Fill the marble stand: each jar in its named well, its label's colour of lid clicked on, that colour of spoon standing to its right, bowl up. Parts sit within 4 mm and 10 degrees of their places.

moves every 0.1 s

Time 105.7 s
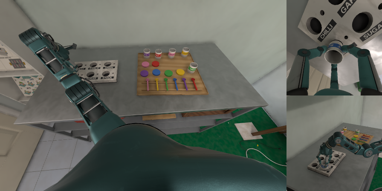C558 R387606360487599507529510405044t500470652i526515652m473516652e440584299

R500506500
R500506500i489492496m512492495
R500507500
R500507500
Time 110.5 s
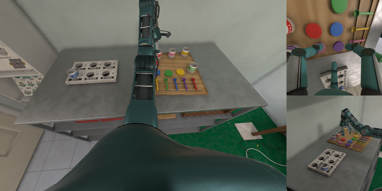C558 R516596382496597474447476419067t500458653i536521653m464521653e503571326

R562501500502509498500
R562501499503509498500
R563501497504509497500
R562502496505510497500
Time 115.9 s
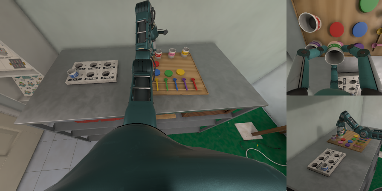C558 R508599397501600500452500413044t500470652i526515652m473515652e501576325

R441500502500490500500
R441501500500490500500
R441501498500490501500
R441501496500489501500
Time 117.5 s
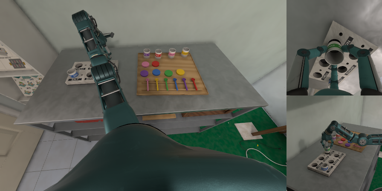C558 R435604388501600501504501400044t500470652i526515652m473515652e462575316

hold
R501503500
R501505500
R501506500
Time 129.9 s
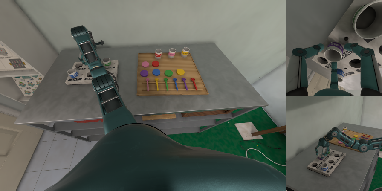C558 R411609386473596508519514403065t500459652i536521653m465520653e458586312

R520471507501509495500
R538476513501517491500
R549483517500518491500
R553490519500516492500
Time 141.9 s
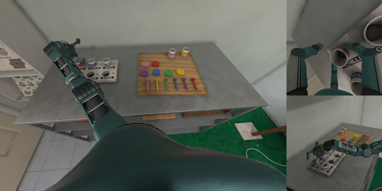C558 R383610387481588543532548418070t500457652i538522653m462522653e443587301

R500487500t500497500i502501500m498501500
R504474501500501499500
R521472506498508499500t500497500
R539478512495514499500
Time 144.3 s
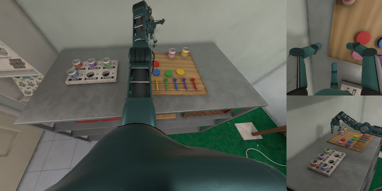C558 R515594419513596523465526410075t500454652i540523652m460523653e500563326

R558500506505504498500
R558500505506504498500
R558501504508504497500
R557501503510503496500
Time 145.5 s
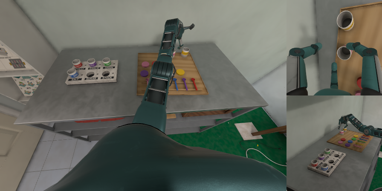C558 R559598422524586544460550424075t500454652i540523652m460523653e521577322

R500508498500500501500
R500515497
R501521498
R500522500
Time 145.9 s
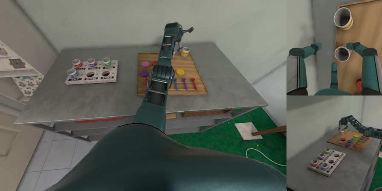C558 R559603421523587544459550424075t500454652i540523652m460523653e521581321

R500518500
R500512500t500503500i498499500m503499500
R500508500t500508500i493496500m507496500
R500504500t500512500i490494500m510494500
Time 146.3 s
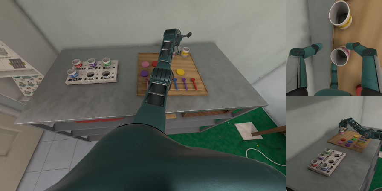C558 R559609421524587544459550424070t500457652i538522653m463522653e521584321

Rt500512500i490494500m511494500
Rt500512500i489494500m511494500
Rt500500499i498499499m502499499
Rt500501499i492496497m507496497
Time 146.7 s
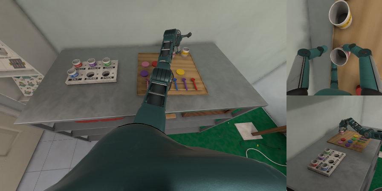C558 R559609422524587544459550424051t500470652i531518654m469518654e521584321

R500502500t500505497i486492494m514492494
Rt500511496i481489492m519489492
Ri482490493
Rm518490493
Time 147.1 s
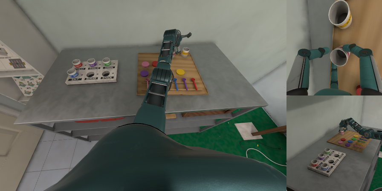C558 R559609421524587544459550424045t500478648i530517652m470517652e521584321

Rt500501500
hold
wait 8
R495489499500502500500
R486478498499503501500
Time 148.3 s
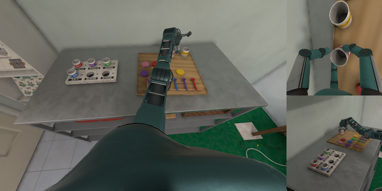C558 R557606421524587544458550424044t500479648i530517652m470517652e520584321

R467478496498505501500
R450485494498507501500
R440490492498507501500
R439491490498506500500
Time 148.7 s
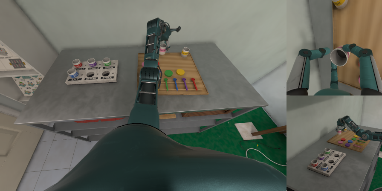C558 R536599418526588539450547427044t500479648i530517652m470517652e509585323

R440492488499506500500
R440493487500505500500
R440493485500504500500
R441493484499504500500
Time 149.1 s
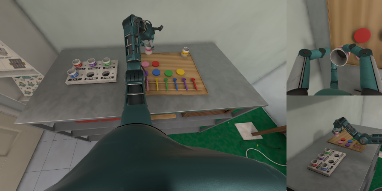C558 R510595412529588538445547431044t500479648i530517652m470517652e492588322

R442494483499504500500
R442493481499504500500
R442494479499503500500
R443494478500502500500
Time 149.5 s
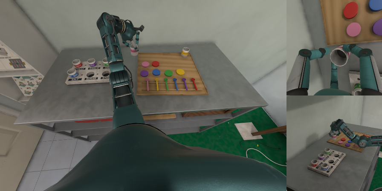C558 R484592403531588536442547434044t500479648i530517652m470517652e475587319

R444495477500502500500
R445495477499502500500
R445495475
R445496473
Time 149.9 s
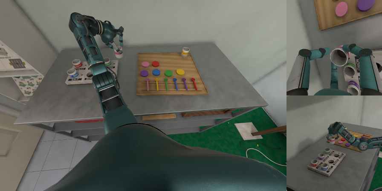C558 R459589392532588535441547435044t500479648i530517652m470517652e460584314

R446498472
R447499471500499500500
R448502470
R449505469500498500500
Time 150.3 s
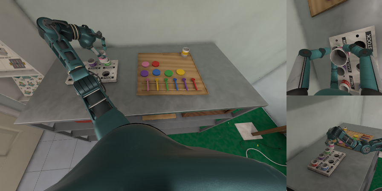C558 R436589379532588535442547434044t500479648i530517652m470517652e446582305

R450509469500497500500
R452513470500497500500
R460516474500497500500
R470519479500497500500
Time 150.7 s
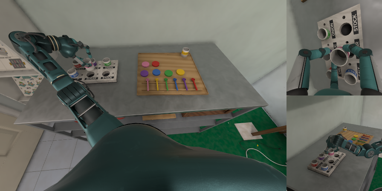C558 R417595366530588537445548432044t500479648i530517652m470517652e436581295

R483521488
R494520496499499501500
R499513500
R500505500
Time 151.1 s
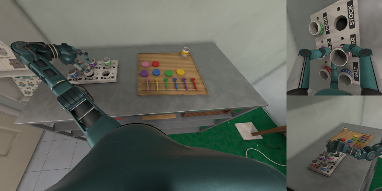C558 R414601364529588537446547431044t500479648i530517652m470517652e434585292

hold
hold
hold
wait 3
R501502500
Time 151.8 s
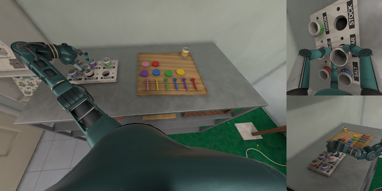C558 R414601364529588537446547431044t500479648i530517652m470517652e434585292

R502504501
R502506502
R502506502
R501506501
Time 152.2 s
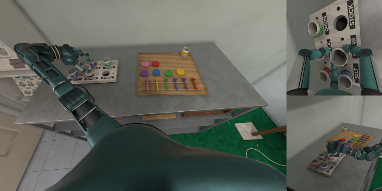C558 R414603365529588537446547431044t500479648i530517652m470517652e435587292

R500506500
R500506500
R500506500
R500507500
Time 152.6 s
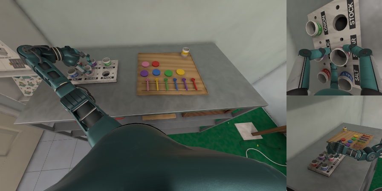C558 R414605365529588537446547431044t500479648i530517652m470517652e435588292

R500507500
R500507500
R500506500
R500506500
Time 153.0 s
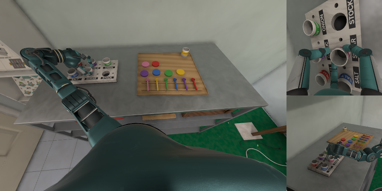C558 R414608365529588537446547431044t500479648i530517652m470517652e436589292

R500506500
R500505500
hold
hold
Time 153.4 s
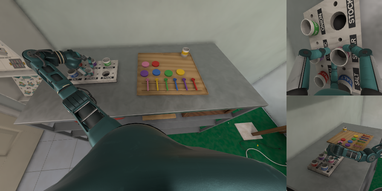C558 R414610365529588537446547431044t500479648i530517652m470517652e436590292

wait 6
Rt500498500i484491494m516491494
Rt500491502i492496497m508496497
Rt500482504i503502500m497502500
Rt500481504i507504501m493504501
Rt500487502i508504501m492504501
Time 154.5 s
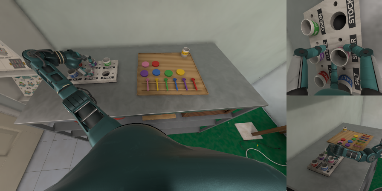C558 R414609365529588537446547431059t500462652i533519652m467519652e436590292

hold
Ri502501500m498501500
hold
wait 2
R501487500t500497500i502501500m498501500
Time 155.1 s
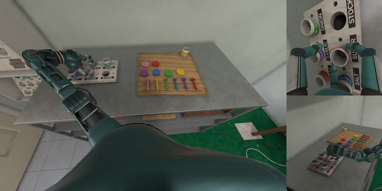C558 R414609365529588537446547431071t500457652i538522653m462522653e436590292

R504474502500501499500
R519474514500503499500
R537481526500505498500
R547488533500506497500
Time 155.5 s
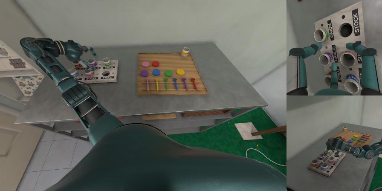C558 R423599371532588536444548433075t500454652i539523653m461523653e438584297

R550493535500506497500
R551496533500505497500
R551498532500504497500
R552499531500503497500
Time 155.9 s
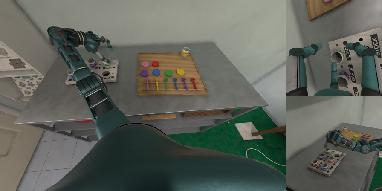C558 R445596386539586532441550437075t500454652i540523653m461523653e449582307

R553500531500503497500
R553501530500503497500
R553500528501503497500
R554501527501502497500
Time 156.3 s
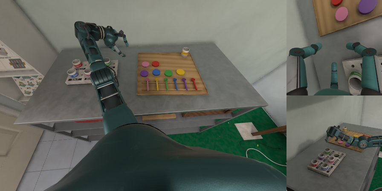C558 R469596399544584530440553440075t500454652i540523653m461523653e461580315

R555501526501501497500
R556501525502501497500
R556501523502501498500
R556501522502500498500
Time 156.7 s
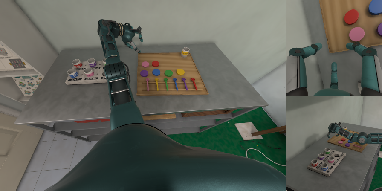C558 R494596410548582530441556442075t500454652i540523653m461523653e474577321

R557501521503500497500
R558501518503499497500
R558500516503498498500
R559501514504498498500
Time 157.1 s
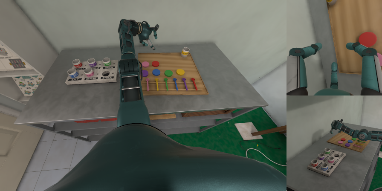C558 R520596418551579534444560443075t500454652i540523653m461523653e488575325

R560500513504498498500
R560500510504497498500
R560499508505496498500
R561500505506495498500
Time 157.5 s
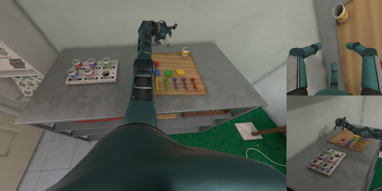C558 R546596423551575541448565445075t500454652i540523653m461523653e504575325

R561499503506494498500
R560498501507494497500
R559498498508494496500
R551498496508494496500
